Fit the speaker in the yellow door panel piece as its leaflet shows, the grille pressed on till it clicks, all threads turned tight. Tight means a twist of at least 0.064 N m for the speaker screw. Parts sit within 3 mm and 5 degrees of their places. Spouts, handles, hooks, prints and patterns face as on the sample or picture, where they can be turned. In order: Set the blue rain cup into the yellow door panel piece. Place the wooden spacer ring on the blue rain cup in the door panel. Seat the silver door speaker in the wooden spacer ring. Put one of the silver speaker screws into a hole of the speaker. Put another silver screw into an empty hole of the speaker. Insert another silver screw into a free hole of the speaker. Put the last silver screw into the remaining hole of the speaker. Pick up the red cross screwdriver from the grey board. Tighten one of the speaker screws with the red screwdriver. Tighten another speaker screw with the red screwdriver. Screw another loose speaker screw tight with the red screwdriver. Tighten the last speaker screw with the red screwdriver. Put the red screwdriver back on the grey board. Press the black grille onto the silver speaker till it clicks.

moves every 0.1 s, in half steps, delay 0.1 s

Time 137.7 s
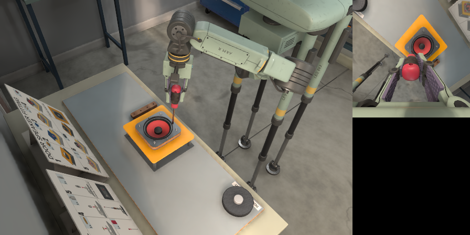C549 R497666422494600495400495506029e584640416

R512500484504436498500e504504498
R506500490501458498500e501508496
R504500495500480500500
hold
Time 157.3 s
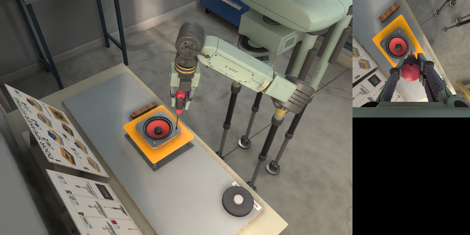C549 R501669418492599506600509496029e585652409

R500504500492622501500e487498499
R500504500492622501500e492492503
R500504500493618502500e490498499
R500504500496576502500
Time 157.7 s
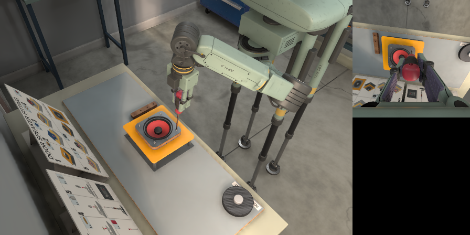C549 R501669418496600505561506421029e583651409

hold
R498504499500506500500
hold
hold
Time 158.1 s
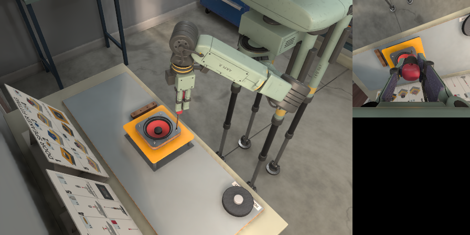C549 R501669418497600504531504405029e582651409

R500494500503458500500
R500484500506416500500
R500484500508388499500e531448532
R500492500508380499500e535448536
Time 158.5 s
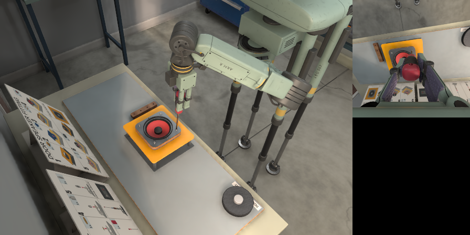C549 R500668418497600505556506418029e583648411

R500500500508378499500e530468523
R502500501508378499500e519494506
R501500498510374498500e517498504
R500500500510376498500e514498505
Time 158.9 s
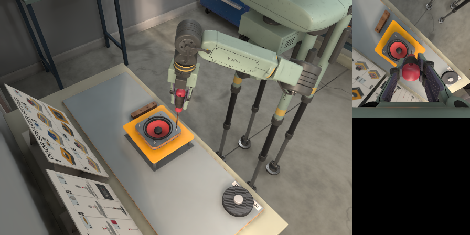C549 R501667418492599506599509490029e589642415

R500500500508374499500e511502502
R500500500508374499500e508508497
R500500500508376499500e504508495
R502500501510376498500e500504497
